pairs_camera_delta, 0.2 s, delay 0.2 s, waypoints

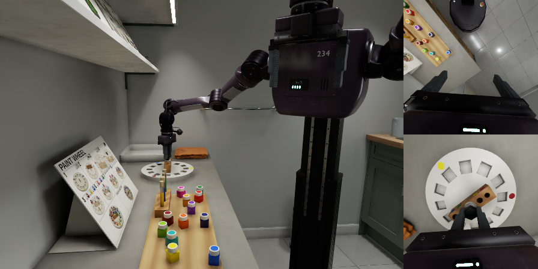R -190 119 1376, -1 98 18, -46 16 -87, 26. L 198 -104 483, -1 98 18, 78 12 -61, 110. Base. Camera 470, 1 -98 -18

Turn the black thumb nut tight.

R: position x=+0 y=+0 z=-1 rotation rx=-0.7 ry=+52.7 rz=+10.1 grip=-26 | L: position x=+1 y=+0 z=+0 rotation rx=+0.0 ry=+0.0 rz=+0.1 | base forward=+0 left=+0 turn_left=+0.0
